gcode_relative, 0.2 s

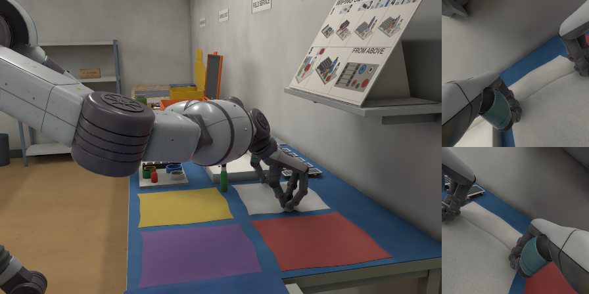R 867 -104 26, 2 0 -100, 100 4 2, 0, tips 20 45 151, 30 55 152, 5 53 151. L 863 96 27, 2 0 -100, -100 -3 -2, 0, tips 21 -45 151, 30 -56 153, 6 -53 151. Base. Camera 512 -1118 455, 16 96 -25, 99 -17 -2

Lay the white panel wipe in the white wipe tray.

T1 G91 G1 X1.0 Y0.4 Z9.3
T2 G91 G1 X1.3 Y0.1 Z9.0
T2 M100 (index) -0.1 -1.3 0.0
T2 M100 (middle) -0.3 -2.4 -0.1
